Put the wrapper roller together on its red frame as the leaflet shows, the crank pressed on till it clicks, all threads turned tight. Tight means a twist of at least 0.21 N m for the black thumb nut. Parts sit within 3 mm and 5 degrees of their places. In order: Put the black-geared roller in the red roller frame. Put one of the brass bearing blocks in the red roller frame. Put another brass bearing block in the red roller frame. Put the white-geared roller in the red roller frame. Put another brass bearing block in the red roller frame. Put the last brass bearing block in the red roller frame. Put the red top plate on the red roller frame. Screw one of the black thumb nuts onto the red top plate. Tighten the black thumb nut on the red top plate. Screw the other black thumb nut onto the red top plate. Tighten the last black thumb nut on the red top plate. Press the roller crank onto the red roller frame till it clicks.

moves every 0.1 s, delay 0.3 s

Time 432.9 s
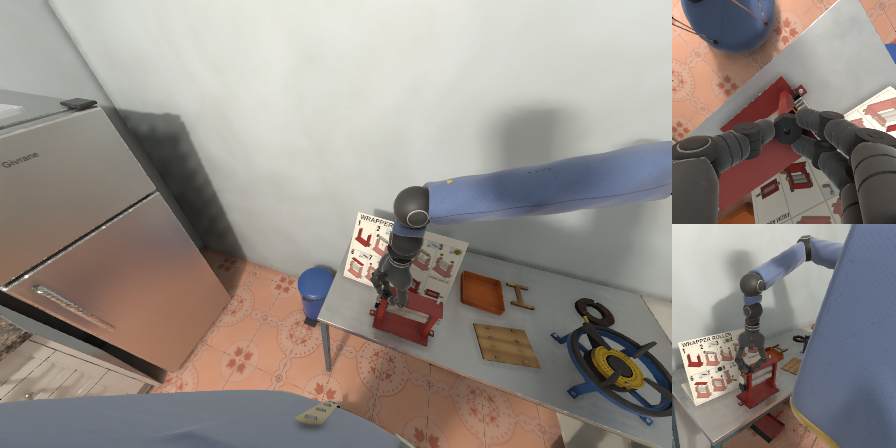C544 R540666341500600500464500593018t500479676i515521677m485520678e637539324

Rt500495500i500506500m500506500
Rt500494500
Ri500503500
R499499499500489499500e500497500
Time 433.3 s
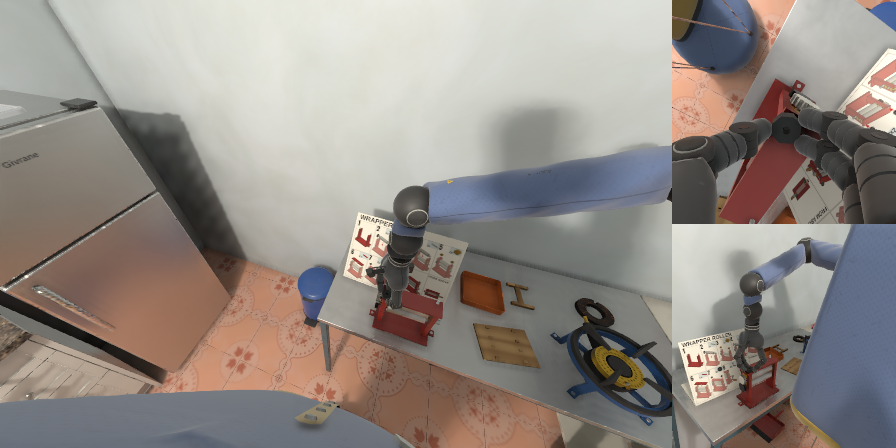C544 R539666341500600500488500599025t500476676i515524678m485523678e637542323

R500499499500470500500e500492499
R500499500500457500500m500501500
R500499500500452500500
R499500500500452500500e500492499
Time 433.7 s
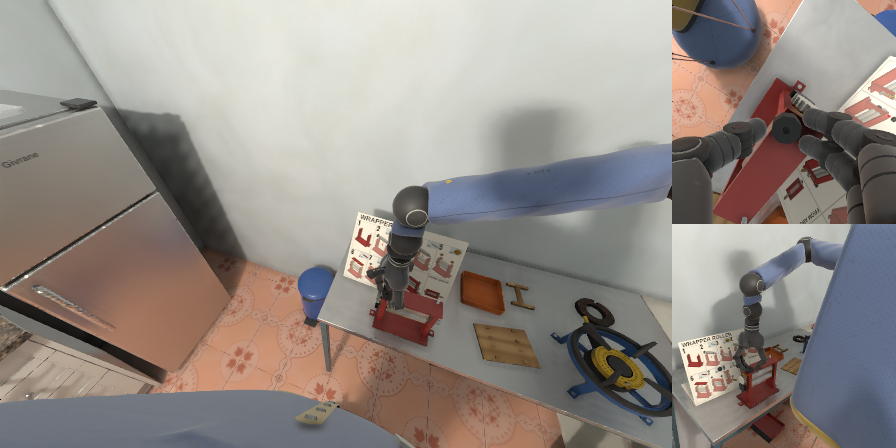C544 R540666341500600500475500597035t500470676i515528678m485527678e637541324

R499499500500452500500
R499498500500452500500
R499498501500453500500e498491500
R499499501500452500500
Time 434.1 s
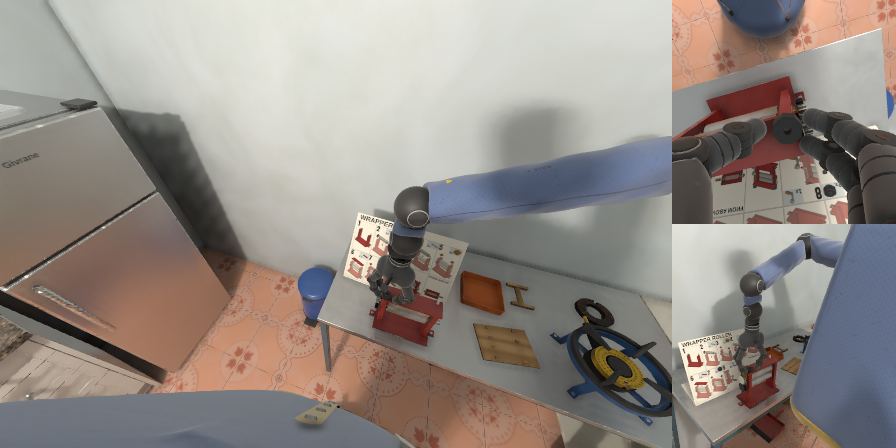C544 R540666342500600500413500549035t500470676i515528678m485528678e636536324

R498499501500452500500e496491501
R498499500500452500500
R499499500500452500500
R498499500500452500500e498491500
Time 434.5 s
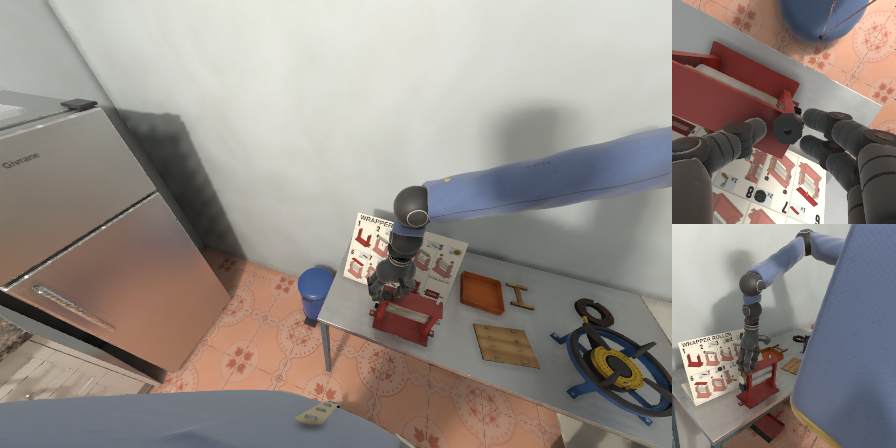C544 R540667342500600500402500479035t500470676i515528678m485528678e634532325

R497499500500453500500
R497499500500452500500e496490501
R498499500500452500500
R497498500500453500500e496491501
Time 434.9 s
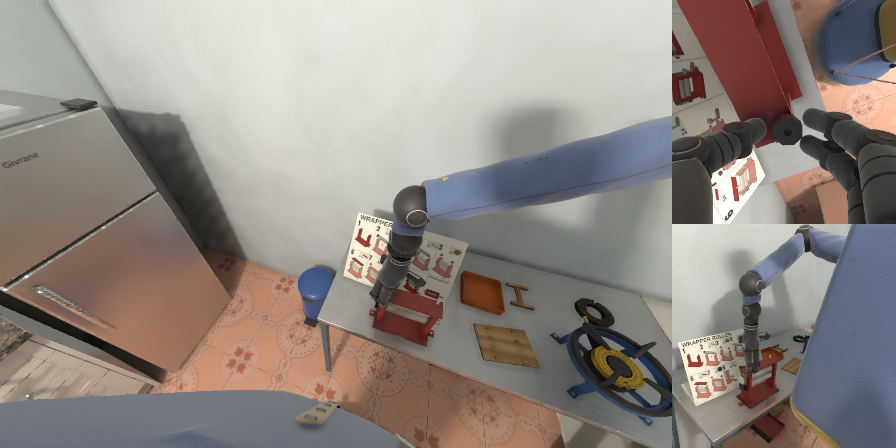C544 R540667343500600500434500425035t500470676i515528678m485528678e632529325

R498499499500453500500
R497499499500452501500e496489500
R497499499500452501500
R498498499500452500500
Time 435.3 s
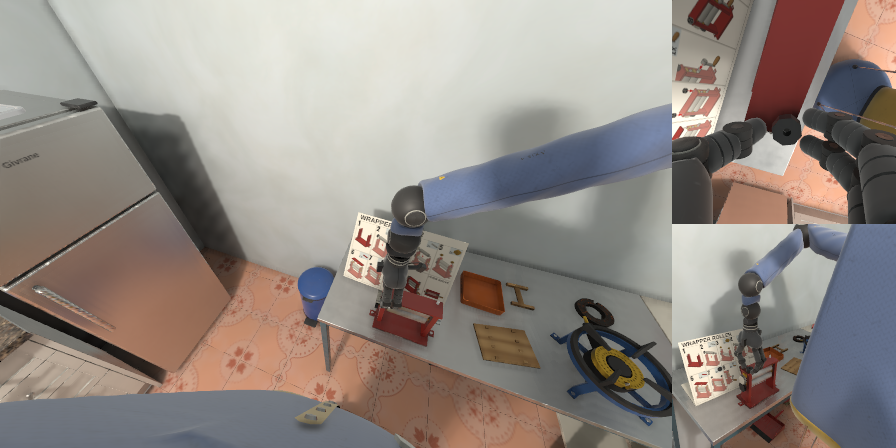C544 R540667343500600499501499400035t500470676i515528678m485528678e629525326

R498499499500452500500e496490500
R498499499500452500500
R498499498500453500500
R498498498500453501500e496489499
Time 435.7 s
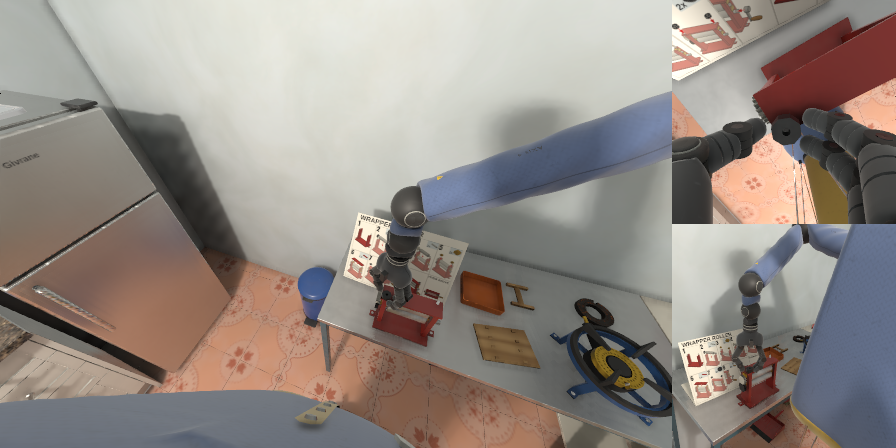C544 R539667342500600499568499426035t500470676i515528678m485528678e626520327

R498499498500452501500
R499499498500453500500
R499499498500452500500e494491500
R499499499500453500500t500503500i500498500m500497500
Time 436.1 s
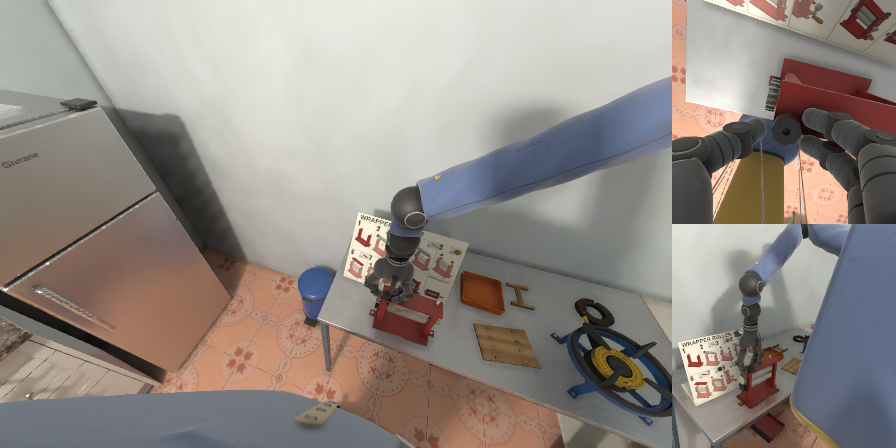C544 R539667342500600500600500499035t500470676i515528678m485528678e622514328

R499499498500452500500t500511500i500489500m500489500
R499499498500453501500t500509500i500492500m500492500e495490499
R500499499500466500500t500509497i500493498m500493498
R499498499500486500500t500518492i500486495m500487495
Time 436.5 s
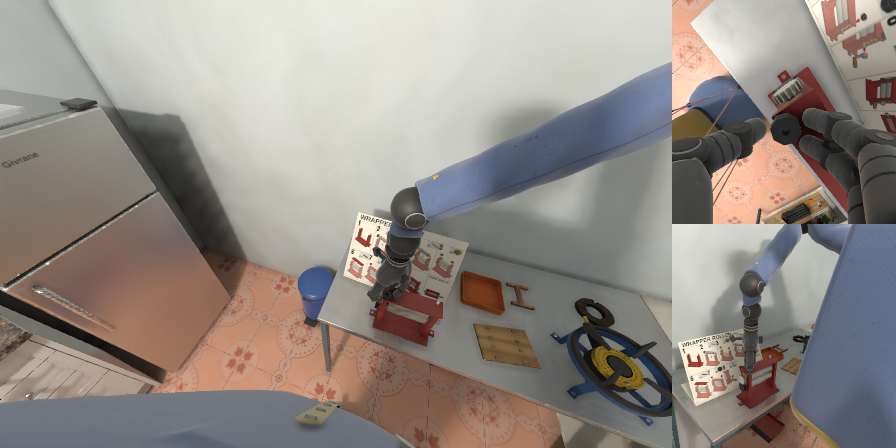C544 R539666341500600500575500566030t500473676i515526678m485525678e619509328

Rt500529485i500478490m500479491
Ri500477491m500478491
Rt500529485i500476490m500477490
Ri500477491m500478491
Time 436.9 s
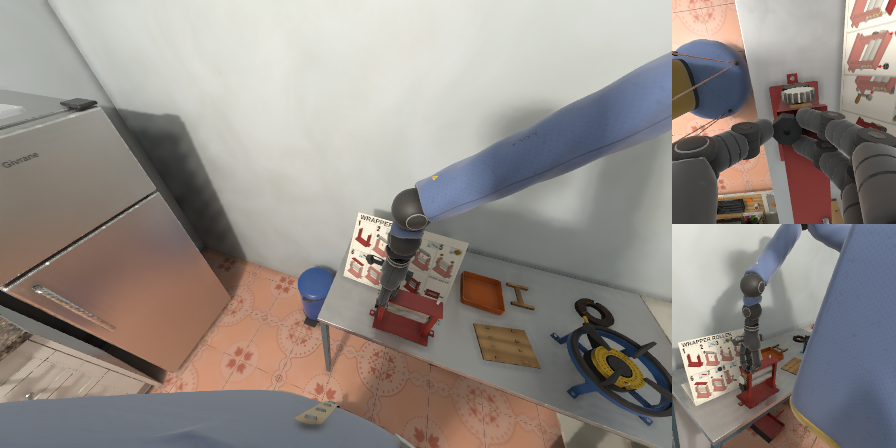C544 R539667341500600500552500585019t500479675i515521677m485520677e617507328

R499498500500506500500
R498498500500524500500m500478491
R498498500500540500500
R498498501500547500500e508512499
R498498501500547499500
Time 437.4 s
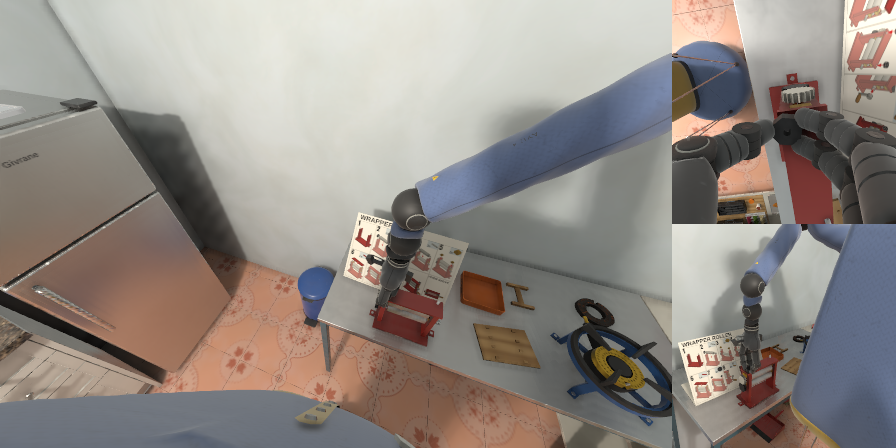C544 R539667341500600500560500580017t500480675i515520677m485519677e618508328

R498498501500548499500
R499498501500548500500e511511497
R499498501500548500500
R499498501500547500500
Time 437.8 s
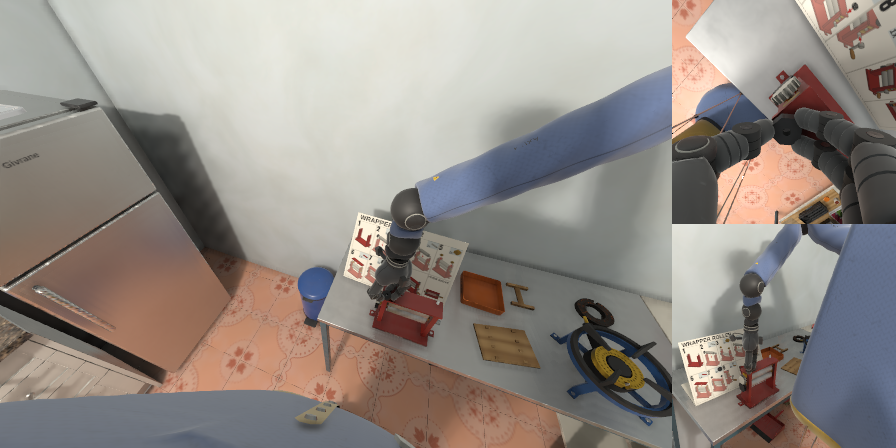C544 R539667342500600500595500532017t500480675i515520677m485519677e620512328

R500498501500548500500e510511497
R500498501500548499500
R500498501500547499500
R500498500500548500500e510511496
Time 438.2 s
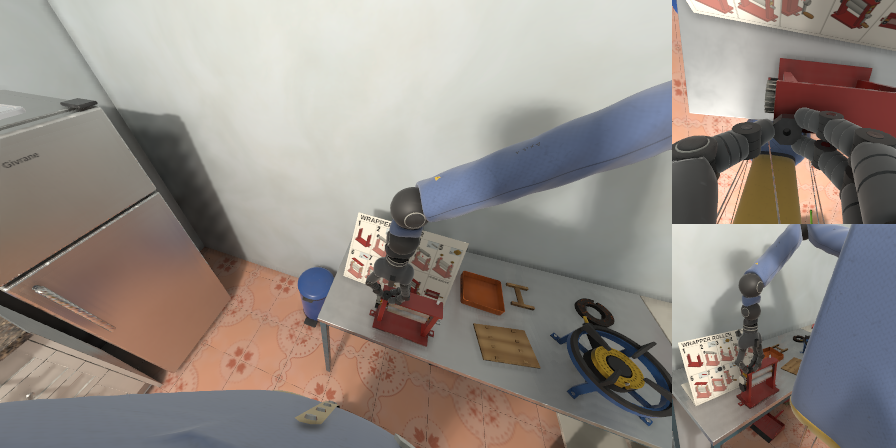C544 R539667342500600499588500452017t500480675i515520677m485519677e625518327

R501498500501548500500
R501498500500548499500
R501498500500548499500e509511497
R501498499500548499500
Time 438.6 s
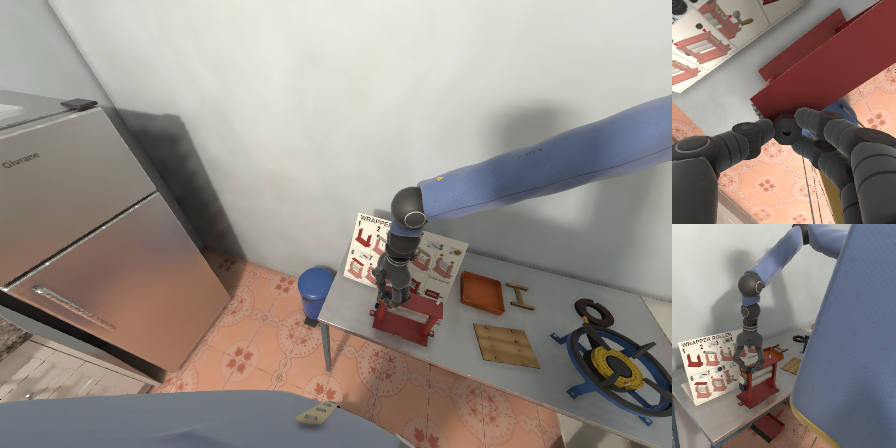C544 R539667343500600499534500406017t500480675i515520677m485519677e629523326

R500498499500548499500e508510497
R501498499500547499500
R500498498501548499500e508509497
R500498498501548499500
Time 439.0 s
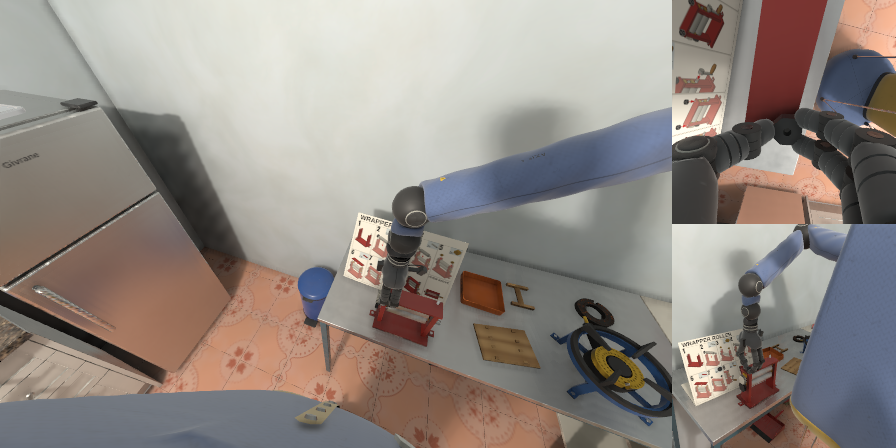C544 R540667343500600499471499404017t500480675i515520677m485519677e631527326

R500498498500547499500e508509497
R500498498500548500500
R499498498500548499500e505509498
R499498498500547499500
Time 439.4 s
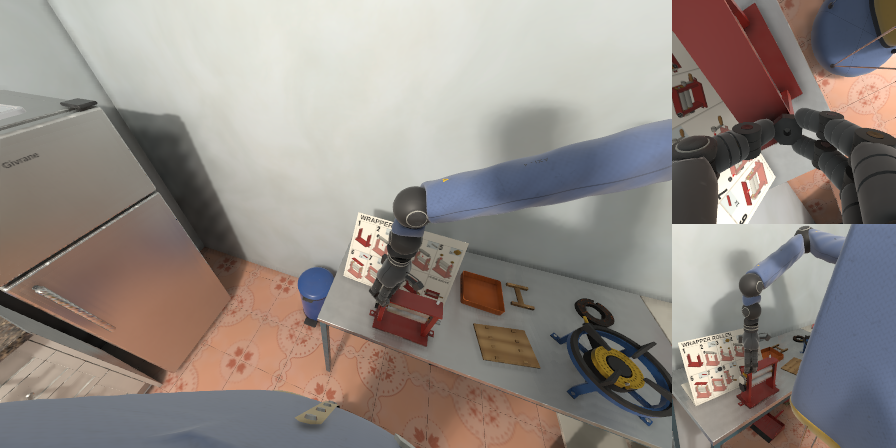C544 R540667342500600500415500448017t500480675i515520677m485519677e633531325

R499498498500547499500e504508498
R499498498500548499500
R498498498500548499500e505508498
R498498499500548499500t500527487
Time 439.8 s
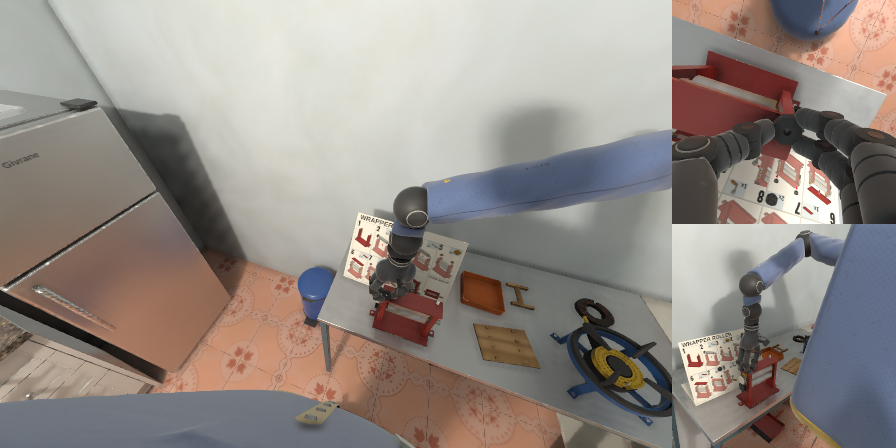C544 R540667342500600500404500526017t500480675i515520677m485519677e636536324

R498498499500548499500t500513495i500489496m500489496e503508499
R498498499500548500500t500500499i500500501m500500501
R498498499500539500500t500499500i500502500m500502500
R498498499500520499500t500498500i500503500m500503500
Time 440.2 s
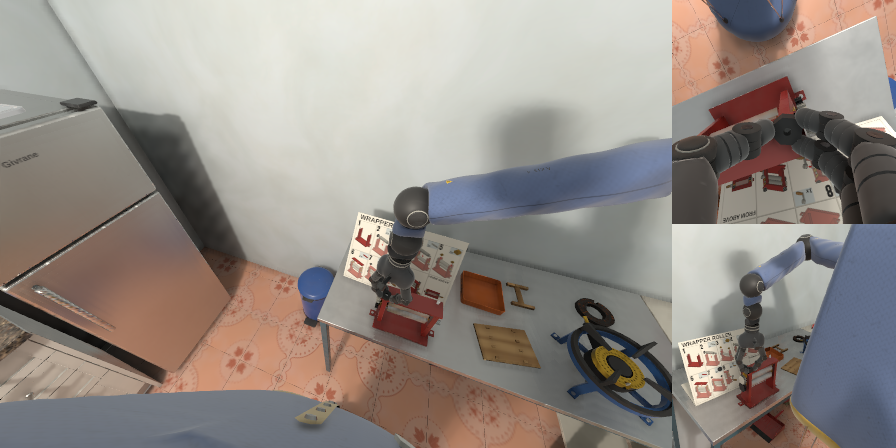C544 R540667341500600500438500579017t500480675i515520677m485519677e637539324

Rt500497499i500504499m500504499
Rt500495500i500505500m500506500
Rt500494500i500505500
R499499500500490500500t500496502e503498498
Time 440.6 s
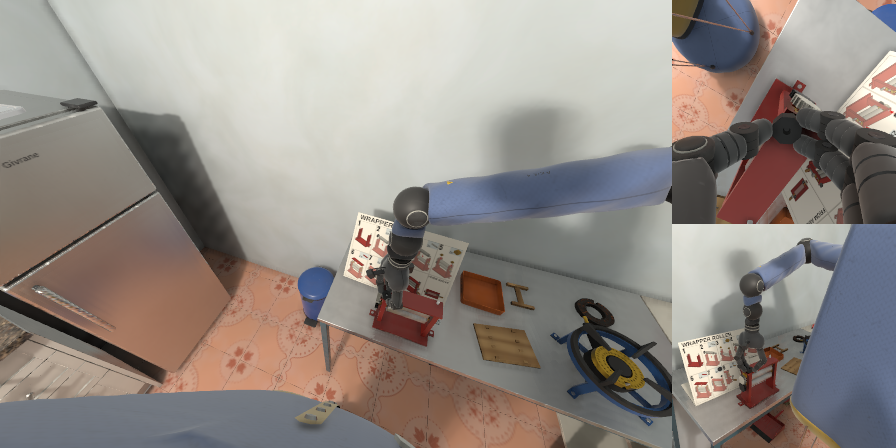C544 R540667341500600500488500599023t500477675i515523678m485522677e637542324

R499499500500471500500t500498501
R499499500500458500500t500499501e501491499
R500499500500453500500
R500498500500452500500e499491499
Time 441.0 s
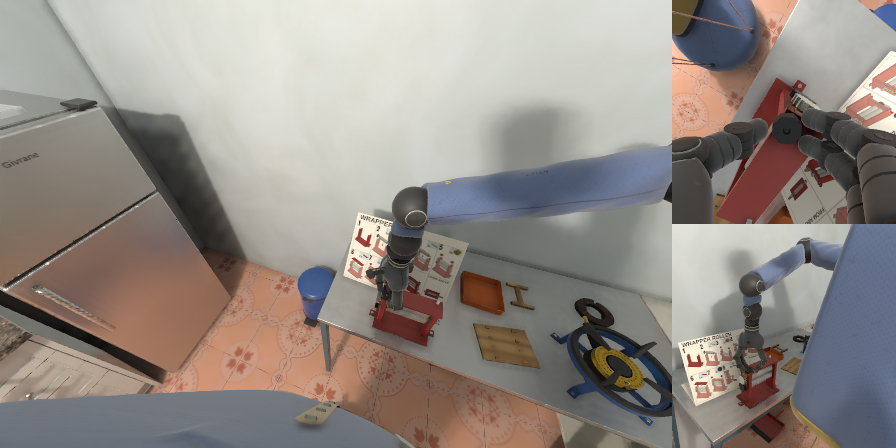C544 R540667341500600500482500598033t500472676i515527678m485527677e637542324

R499499500499452500500
R499498500500452500500e500492499
R499499501500453500500
R499499501500453500500e498491500
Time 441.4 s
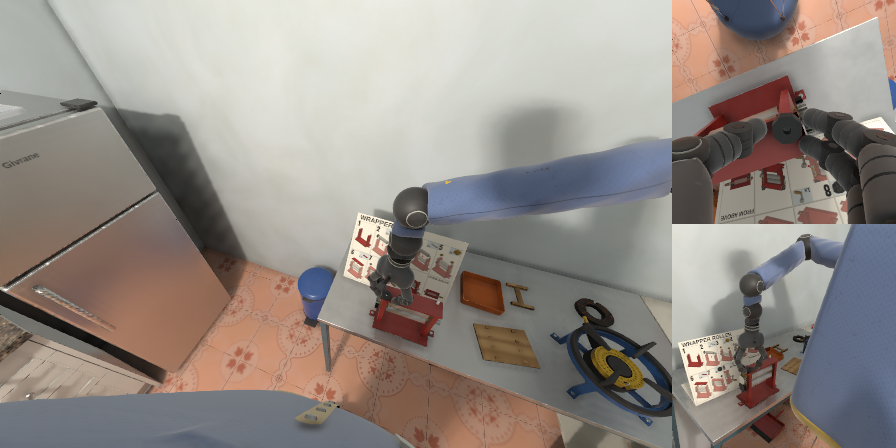C544 R540667342500600500418500557034t500471676i515528678m485527678e635537324

R499499500500452500500
R498498500500452500500e498490500
R498498501500452500500
R498498501500452500500e498491500
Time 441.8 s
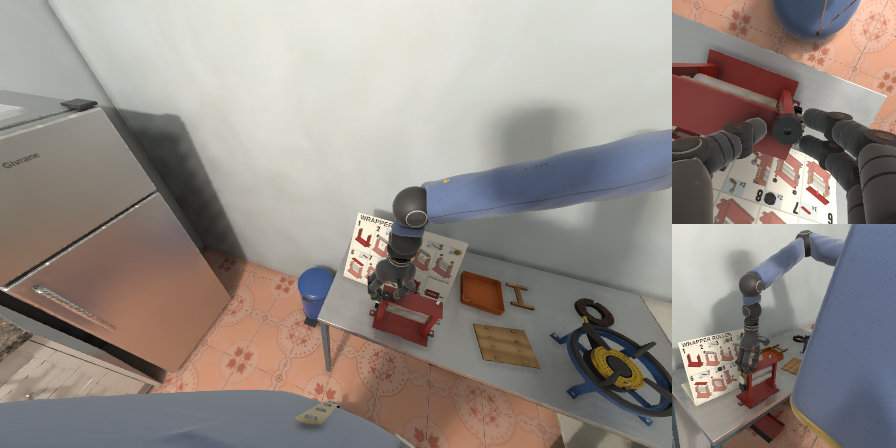C544 R540667342500600500401500489035t500471676i515528678m485527678e634533325

R497499500500452500500
R497499500500452500500e496491501
R498499500500453500500
R498499499500452501500e497490499
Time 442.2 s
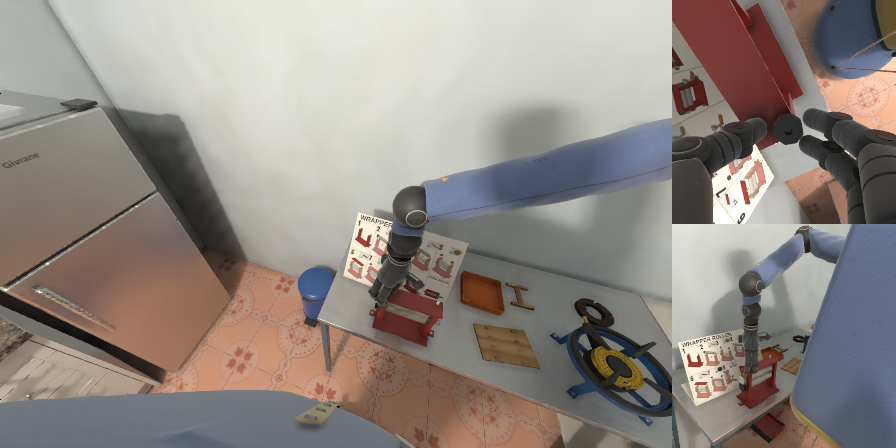C544 R540667343500600500434500425035t500471676i515528678m485527678e632529326

R498499498500453500500
R497498499500452500500
R497498500500452500500e495491501
R498499499500452500500
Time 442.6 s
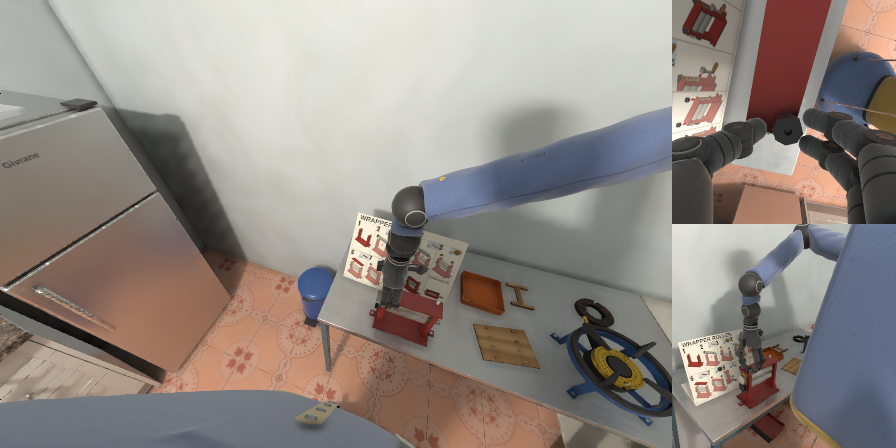C544 R540667343500600500491500400035t500471676i515528678m485527678e630525326

R497499499500452500500e494490501
R498499499500452500500
R498499498500453501500e496490499
R498499497500452501500
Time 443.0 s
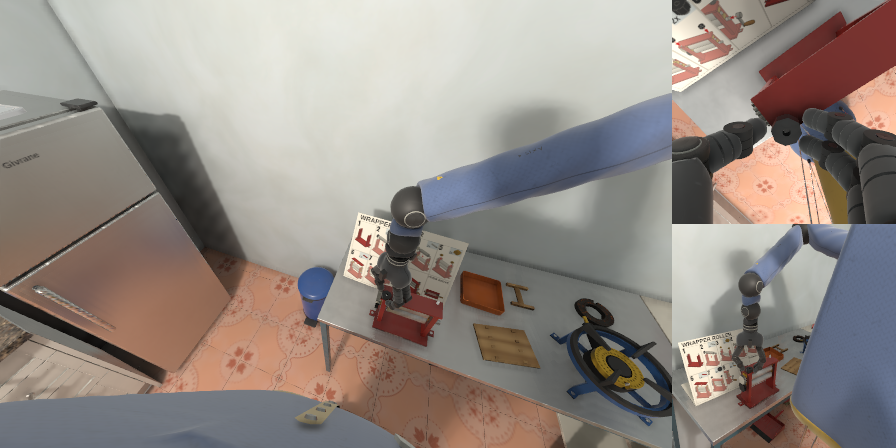C544 R539667342500600500567500426035t500471676i515528678m485527678e625519327

R498498498500452500500
R499499498500453500500e494491500
R499499499500452500500
R499499499500452500500t500502500i500498500m500499500
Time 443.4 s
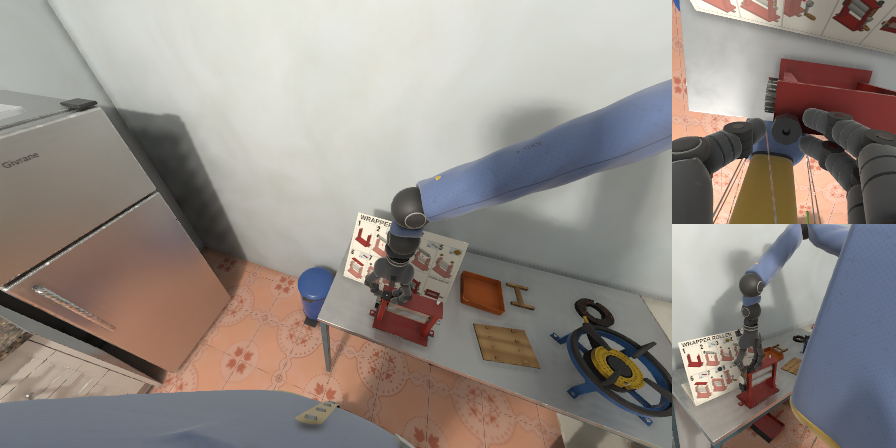C544 R539667342500600500599500489035t500471676i515528678m485527678e622514328

R500499498500453500500t500511500i500490500m500490500e494490500
R499499498500453500500i500489500
R499499498500465500500t500503499i500498500m500498500
R499499499499484500500t500513495i500491497m500492497
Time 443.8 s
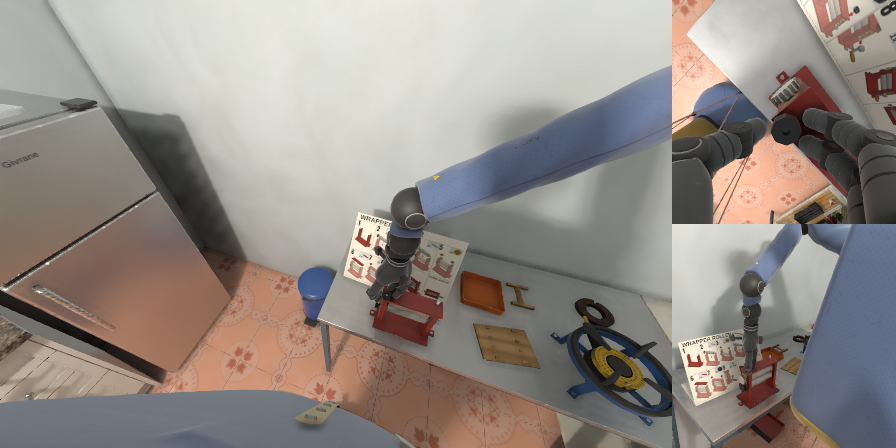C544 R539667342500600500586500551034t500471676i515528678m485527678e620511328

Rt500524488i500482492m500482492
R499499500500500500500t500530485i500476490m500477490
hold
R498498500500513500500t500530485i500476490m500477491
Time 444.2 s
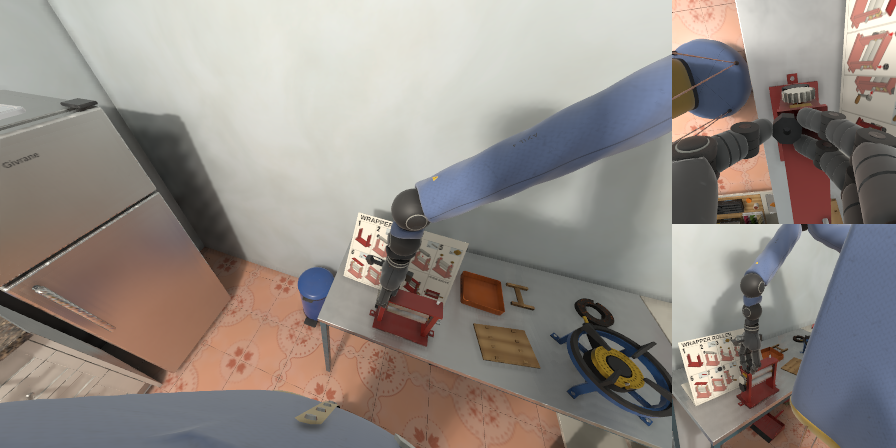C544 R539667341500600499551500586021t500478676i515522678m485521678e618508328

R498498500500532500500e508506498
R498498501500544500500
R498498501500546499500
R499498501500547499500e508512499
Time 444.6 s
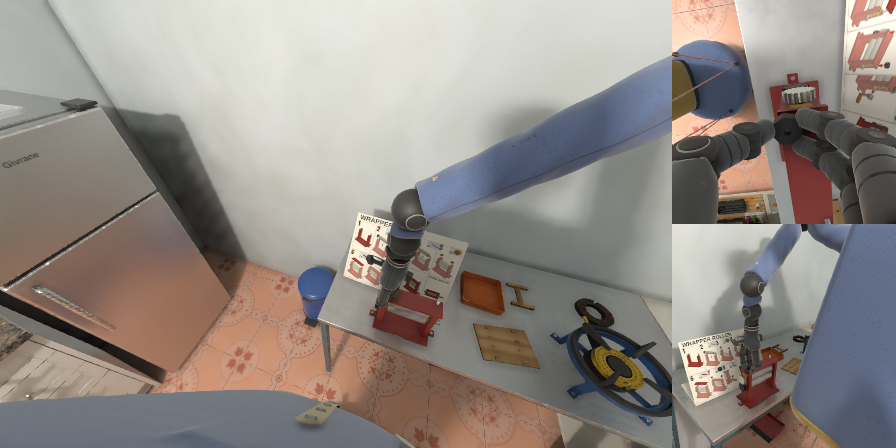C544 R539667341500600499557501582017t500480675i515520677m485519677e618508328

R499498501500548499500
R499498501501549499500e510512498
R499498501501549500500
R500498501500549500500e510512497
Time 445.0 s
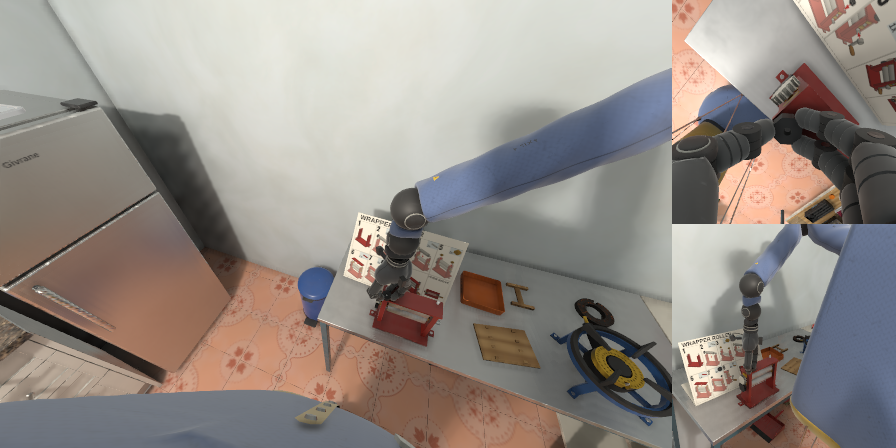C544 R539667342500600499598500518017t500480675i515520677m485519677e622514328

R500498501500549500500
R500499501500549499500e509511498
R501499501500549499500
R501498500500549499500e509510497
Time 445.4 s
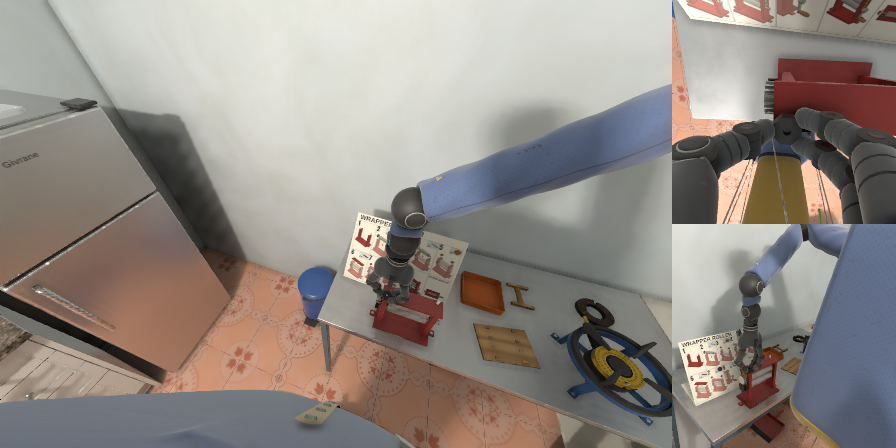C544 R539667342500600499589500455017t500480675i515520677m485519677e625518327

R501498500500549499500
R501499500500548499500
R501499499500547499500e509510497
R501499499500547499500
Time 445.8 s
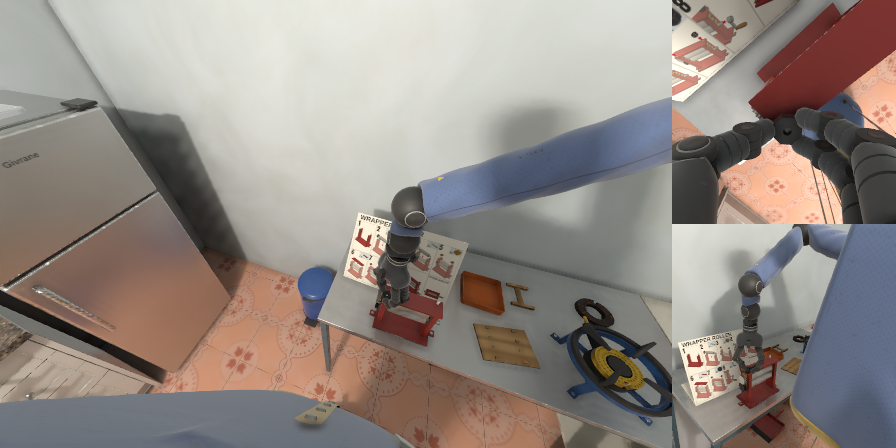C544 R539667343500600499534499406017t500480675i515520677m485519677e628523327

R501499499500547499500e508510497
R501499498500547499500
R500499498500547499500e508510497
R500499498500546499500
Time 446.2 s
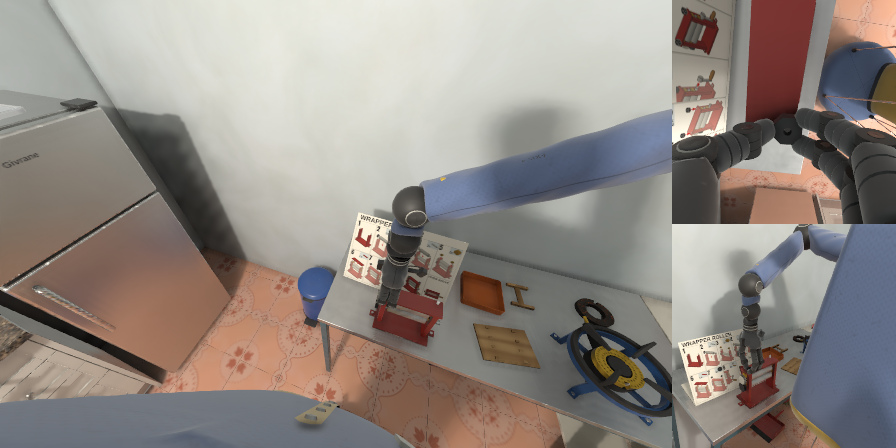C544 R540667343500600499463499407017t500480675i515520677m485519677e631527326

R500498498500545499500e507509497
R499498498500540499500
R499499498500535499500
R499499498500532500500e503505498
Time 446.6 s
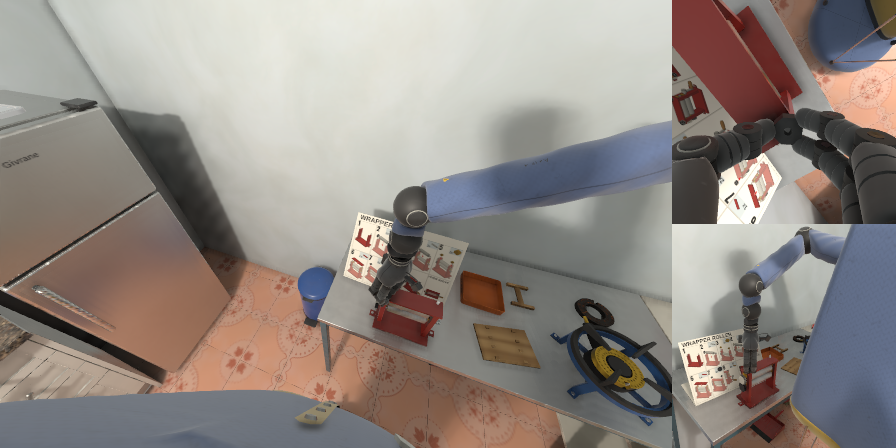C544 R540667342500600499408500462017t500481675i515520677m485519677e634533325

R499498498500532500500
R498498498500532499500
R498498499500532499500
R498498499500532500500
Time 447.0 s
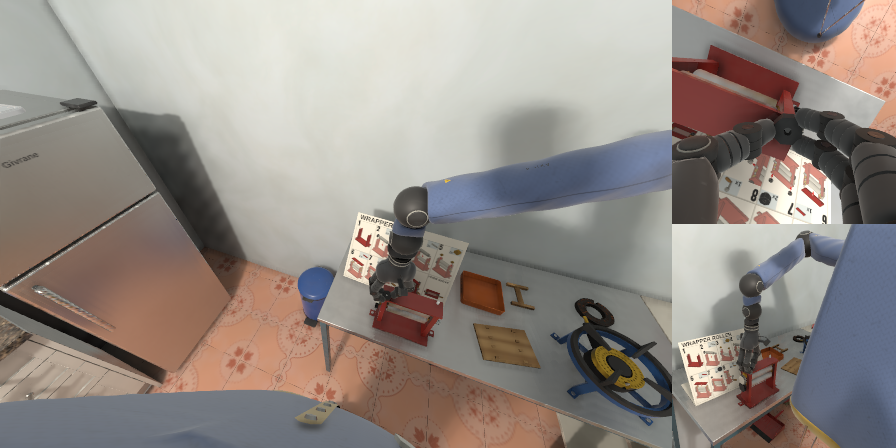C544 R540668342500600500401500514017t500481675i515521677m485519677e635535324

R498498499500530500500e505505497
R498498499500523499500
R498498500500515499500t500528486m500476490
R499499500500496500500
